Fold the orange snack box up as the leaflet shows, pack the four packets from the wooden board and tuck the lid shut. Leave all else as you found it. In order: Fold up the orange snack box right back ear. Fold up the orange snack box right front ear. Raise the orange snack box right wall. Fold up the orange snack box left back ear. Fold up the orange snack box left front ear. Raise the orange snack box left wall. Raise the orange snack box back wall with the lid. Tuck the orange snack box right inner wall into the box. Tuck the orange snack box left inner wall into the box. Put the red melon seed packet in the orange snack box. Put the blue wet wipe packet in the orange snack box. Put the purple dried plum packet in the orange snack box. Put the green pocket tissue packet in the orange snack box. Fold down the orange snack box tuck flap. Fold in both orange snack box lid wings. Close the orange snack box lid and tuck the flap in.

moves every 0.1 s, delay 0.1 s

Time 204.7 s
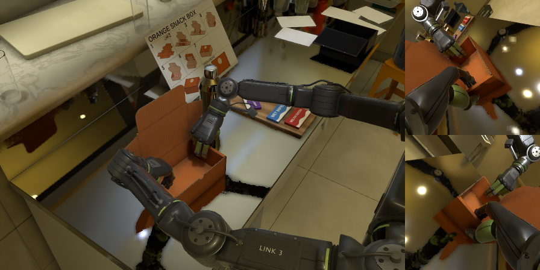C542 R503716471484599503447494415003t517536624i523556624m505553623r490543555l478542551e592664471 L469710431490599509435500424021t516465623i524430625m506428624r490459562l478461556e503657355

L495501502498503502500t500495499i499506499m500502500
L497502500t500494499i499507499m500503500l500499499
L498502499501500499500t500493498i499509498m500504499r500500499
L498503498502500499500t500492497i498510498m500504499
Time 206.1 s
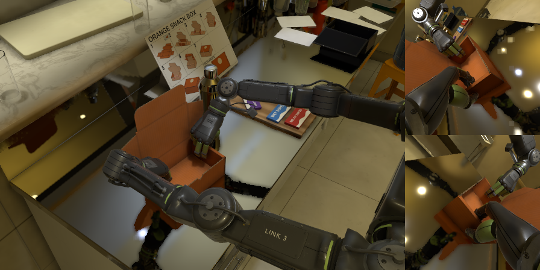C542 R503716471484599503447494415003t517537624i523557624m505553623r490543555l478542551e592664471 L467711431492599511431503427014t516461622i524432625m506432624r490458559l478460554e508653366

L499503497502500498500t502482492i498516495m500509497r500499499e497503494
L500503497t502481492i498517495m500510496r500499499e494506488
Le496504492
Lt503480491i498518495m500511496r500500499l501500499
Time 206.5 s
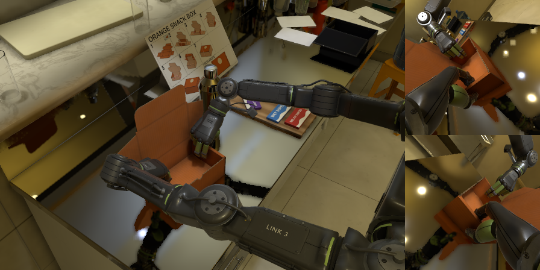C542 R503716471484599503447494415003t518537624i523557624m505553623r490543555l478542551e592664471 L467711431494599514431507428014t515460622i524432625m506432624r490457558l478459553e509653367

hold
Lt503478490i497519494m500512495r500500499
L500503497500500500500t503477489i497520494m500513495r500499499
Le499502499
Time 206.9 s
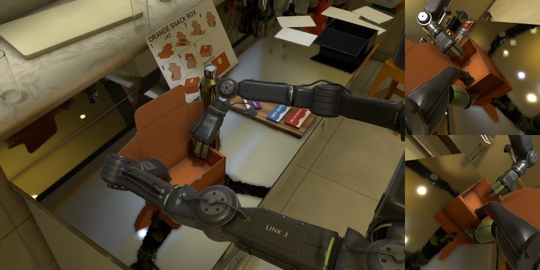C542 R503716471484599503447494415003t517537624i523557624m505553623r490543555l478542551e592664471 L467711431494599514431507428013t515460622i523432625m506432624r490458557l479459552e509653366

L500504496501500499500
hold
L500504496500500499500
Lt504477489i498520493r499500499l500499499
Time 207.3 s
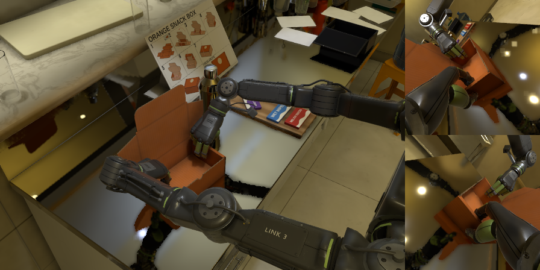C542 R503716471484599503447494415003t518537624i523557624m505553623r490543555l478542552e592664471 L467711431496599516431509428013t515460622i523432626m507432624r490457557l479459552e508653365

hold
hold
L500504496500501499500
Re499506497 L501504495e499503498
hold
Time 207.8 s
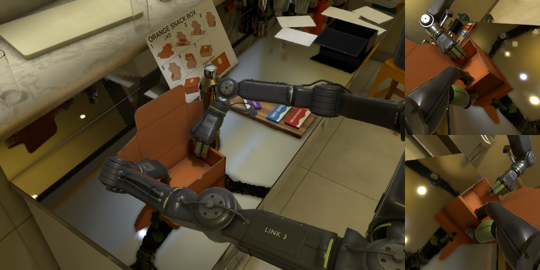C542 R503716471484599503447494415003t518537624i523557624m505553623r490543555l478542551e592665471 L467711431497598517431510428013t515459622i524432626m507432624r490457556l478458551e508654365

hold
hold
L500503496500500499500
R505515502
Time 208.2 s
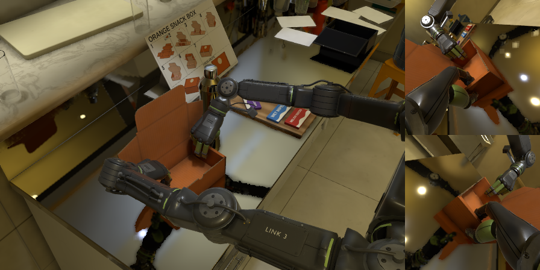C542 R503716471484599503447494415003t518537624i523557624m505554623r490544555l478542552e592664471 L467711430497598518431511428013t516459622i524432626m507432624r489457556l478458551e508654365

hold
Lt504479490m499514494
hold
hold
L500504496500500499500
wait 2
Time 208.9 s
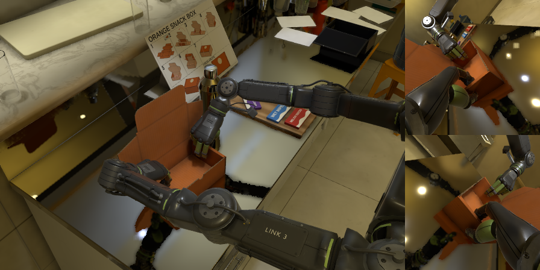C542 R503716471484599503447494415003t518537624i523557624m505554623r490544555l478542552e592664471 L467711430498598519431512428013t515459622i524432626m506432624r489457556l478458551e508654365

L500503496500501499500
hold
L500503496
hold
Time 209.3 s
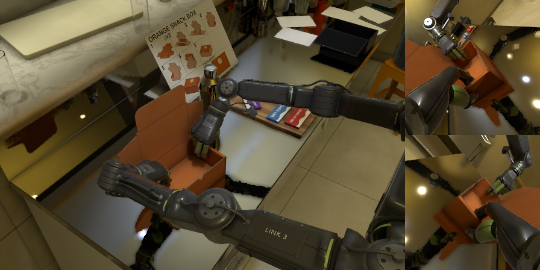C542 R503716471484599503447494415003t518537624i523557624m505554623r490544555l478542552e592664471 L468711430499598520431514429013t516459622i524432626m506432624r489457556l478458551e508654365

L500503496
hold
R505514501 Le497503493
R504513500 L501504496
R504512498 L504503494499499500500
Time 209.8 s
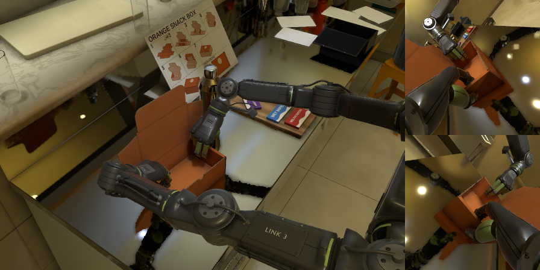C542 R503716471484599503447494415003t518537624i523557624m505554623r490544555l478542552e592665471 L468711430499598520431514429013t516459622i524432626m506432624r489457556l478458551e508654365

R506510497499501498500 L508503492500498500500
R510508496 L512504490500498499500e488514461
R513508496498502498500 L514504490499498499500
R514508497 L515504491499497500500
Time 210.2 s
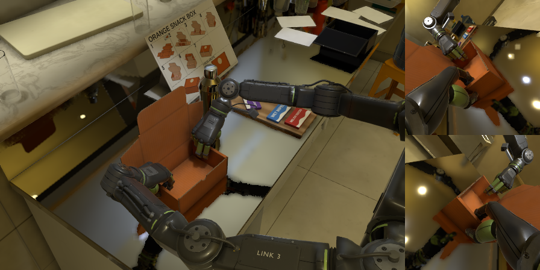C542 R505716470485599504446495416003t517537624i523556624m505554623r490544555l478542552e594665472 L470711428499598519433514427013t516459622i524432625m506432624r489457556l478458551e502658350

R514508498499502498500 L516504491499497500500
R514508498499502498500 L516504490499497500500
R514508498498502498500 L516504490499497500500
R514508498498502498500 L515504491499497500500
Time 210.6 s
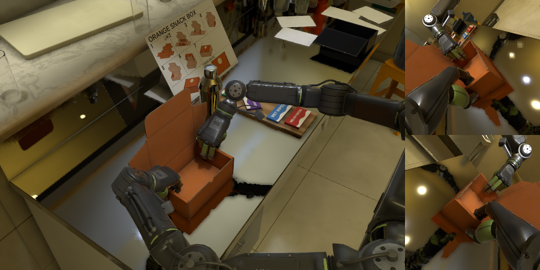C542 R509716468485599504445495417003t517536624i523556624m505554623r489544556l478542552e600667475 L476711425497598519437513423013t516459622i524432625m506432624r489457556l478458551e499660338

R514508499 L514503491498498500500
R513508499498502499500 L514504491498498500500
R511508500498503499500m500488494l500500499 L511504492498498500500t504480491i497521493
R510508500 L509504493498499500500
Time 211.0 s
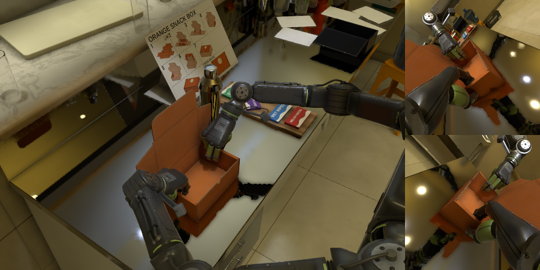C542 R513716466484599505443495418004t516536624i523555624m506554623r489544556l478541552e605668478 L481711422495598518440511421013t516459622i524432625m506432624r489457556l478458551e498661330

R508508501498502498500 L506504494
hold
hold
Rt505534483m497488493
L501504497500500499500
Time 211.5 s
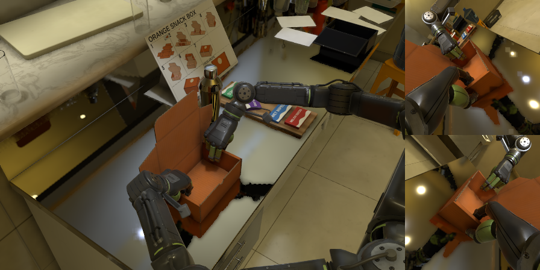C542 R514716466484599505443495418004t516536624i523555624m508554624r489544556l478541551e606669478 L483711421495598517440511421013t516459622i523432625m506432624r489457556l478458551e498661328

L499505495504501497500
L497505493507503494500
L497504493508503493500t503481492m499515493
L497504493507502494500
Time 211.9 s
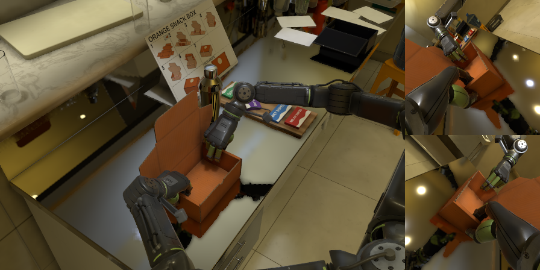C542 R514716466485599505443495418004t516536624i523555624m504554623r489544556l478541551e606669478 L483711421500597524439519423012t516458621i523431626m506432624r489457556l478458551e499664327

L498503494506501495500
L498502494505501496500t503486493i498522492
hold
hold
